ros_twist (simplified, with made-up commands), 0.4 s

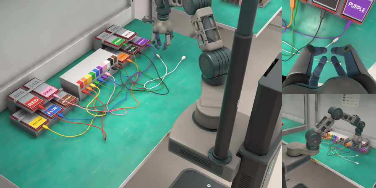R 530 -355 94, 0 0 -100, -44 -90 0, 24, tips 0 -22 158, 21 0 157, 0 22 157, -22 0 157. Base. Camera -368 1107 1201, 44 -63 -64, -82 -58 0

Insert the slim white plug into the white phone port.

twist: {linear: {x: 0.006, y: -0.001, z: -0.009}, angular: {x: 0.01, y: 0.00, z: -1.04}}
gripper: {position: 0.024}
thumb: {thumb_x: 0.000, thumb_y: 0.000, thumb_z: 0.000}
index: {index_x: 0.000, index_y: 0.000, index_z: 0.000}
middle: {middle_x: 0.000, middle_y: 0.000, middle_z: 0.000}
ring: {ring_x: 0.000, ring_y: 0.000, ring_z: 0.000}
cmd_vel: {linear: {x: 0.000, y: 0.000}, angular: {z: 0.000}}
